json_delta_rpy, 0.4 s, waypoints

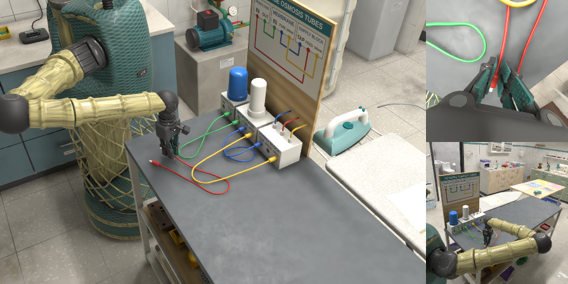R 545 -239 46, 0 0 -100, -4 -100 0, 14. Camera 1343 -1105 1122, -43 62 -66, 82 57 1

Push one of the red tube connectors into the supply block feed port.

{"arm": {"position": {"x": 33.1, "y": 19.0, "z": 63.5}, "rotation": {"roll": -0.1, "pitch": 0.2, "yaw": -22.1}, "grip": 0.00}}
